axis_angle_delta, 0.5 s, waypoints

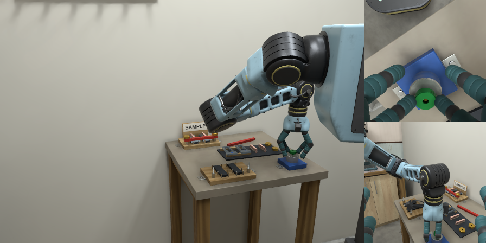R 337 -81 317, 7 100 -7, 100 -7 0, 112, tips 19 -66 131, 19 66 131, -19 66 131, -19 -66 131. L 376 125 60, -1 0 -100, 16 99 0, 41, tips 19 29 131, 19 -29 131, -19 -17 130, -19 18 130. Base. Camera -623 359 468, 94 15 -29, 15 -99 -2

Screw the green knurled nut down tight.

right position: 0.0 0.0 0.0; rotation: -0.42 -0.91 -0.01 0.1
left position: 1.4 1.5 0.0; rotation: -0.01 0.00 -1.00 69.8; gripper: 4.1; thumb: 0.0 0.0 0.0; index: 0.0 0.0 0.0; middle: 0.0 1.3 -0.5; ring: 0.0 -1.3 -0.5
